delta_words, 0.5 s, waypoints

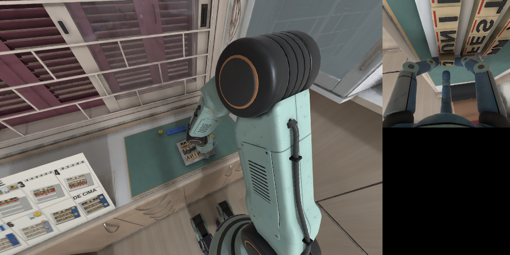R 98 625 387, 32 91 27, 8 -31 95, 28, tips 0 -23 147, 21 14 147, -16 9 145. Base. Camera 685, 0 75 66, 100 0 0

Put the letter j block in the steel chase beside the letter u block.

R left 2 down 8 tipnear 4 tipright 1 close 15t500504499i497494498m500500500 B499500500
